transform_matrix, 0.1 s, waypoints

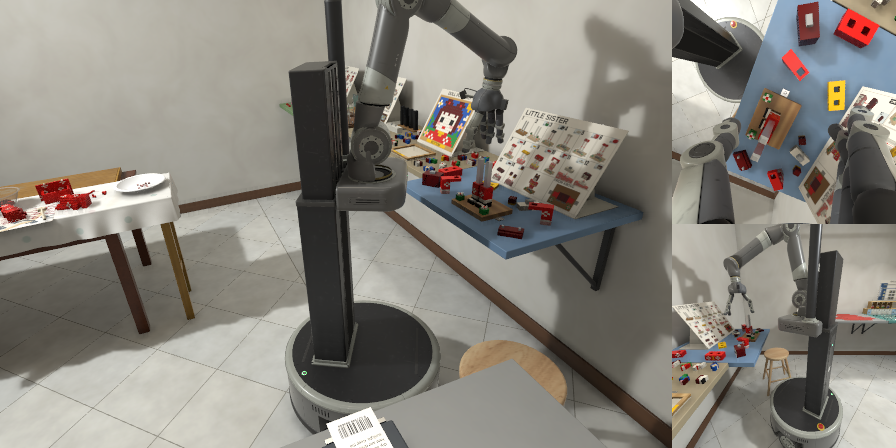R 399 234 1001, -13 3 -99, 59 81 -5, 124, tips 0 -73 181, 30 96 177, 0 74 183, -30 100 175. Base. Camera 209 -1232 1427, -19 87 -45, 98 18 -7
matrix: -0.797 0.590 -0.131 0.399 0.592 0.806 0.029 0.234 0.123 -0.054 -0.991 1.001; gripper: 0.124; thumb: 0.000 -0.073 0.181; index: 0.030 0.096 0.177; middle: 0.000 0.074 0.183; ring: -0.030 0.100 0.175
base: 0.000 0.000 0.000

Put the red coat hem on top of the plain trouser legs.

matrix: -0.797 0.591 -0.128 0.399 0.593 0.805 0.028 0.234 0.120 -0.054 -0.991 1.001; gripper: 0.152; thumb: 0.000 -0.092 0.176; index: 0.030 0.095 0.177; middle: 0.000 0.089 0.178; ring: -0.030 0.091 0.178
base: 0.001 0.000 0.000
